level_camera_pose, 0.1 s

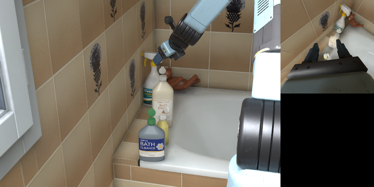R 71 545 1480, -35 67 66, 80 -15 58, 58. Camera 909, -1 42 91, 100 3 0
R518636620465567566580485558058

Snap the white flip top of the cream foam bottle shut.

R520640633457573553569488572058
